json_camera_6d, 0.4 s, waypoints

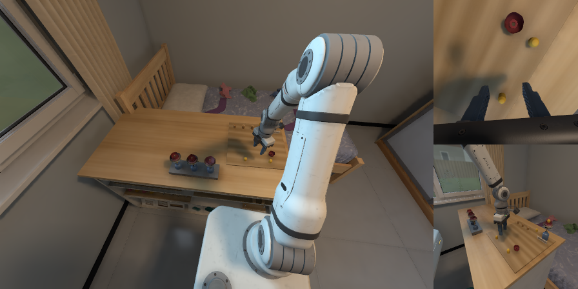R 228 22 807, 0 61 79, 44 71 -55, 50. Base. Camera 757, 0 -61 -79
{"arm": {"position": [0.228, 0.022, 0.807], "rotation": [0.899, -0.344, 0.271, 0.438, 0.711, -0.550], "gripper": 0.050}, "base": [0.000, 0.000, 0.000]}

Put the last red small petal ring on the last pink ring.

{"arm": {"position": [0.325, 0.034, 0.858], "rotation": [0.899, -0.348, 0.266, 0.438, 0.711, -0.550], "gripper": 0.050}, "base": [0.000, 0.000, 0.000]}
